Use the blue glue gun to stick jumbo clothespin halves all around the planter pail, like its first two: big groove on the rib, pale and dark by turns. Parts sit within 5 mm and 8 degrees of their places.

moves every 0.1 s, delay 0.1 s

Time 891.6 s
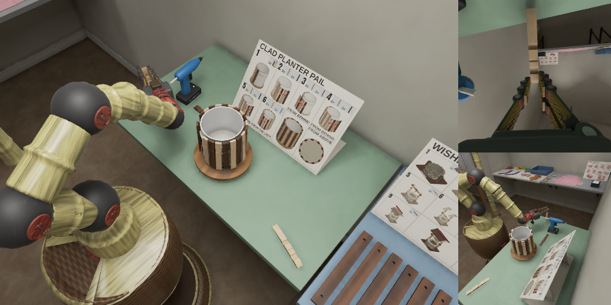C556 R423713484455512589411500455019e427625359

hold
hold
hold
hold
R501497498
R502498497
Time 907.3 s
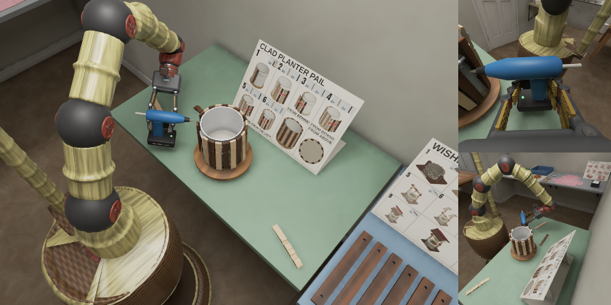C556 R442719426489549414401484503054e434611410

R515504557501475496500
R517506560501473496500
R518506560501472496500
R518505560502472495500
R519505561503472495500
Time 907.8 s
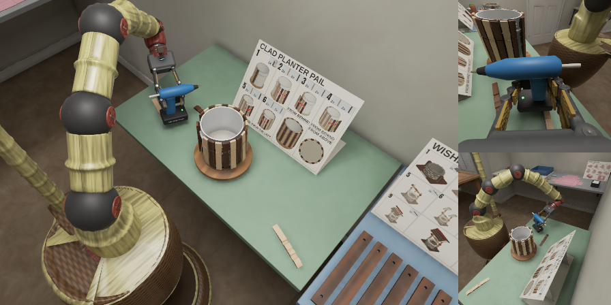C556 R450722457532550419409491459054e424625425

R518506561504472496500
R516508555503474497500
R514508546503478497500
R510511530503485498500
R506512515502491499500
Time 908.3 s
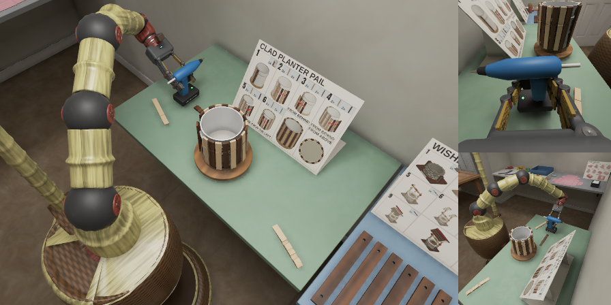C556 R458727486565550443434499425054e415637434

R502510504
R501507500501498500526
hold
hold
hold
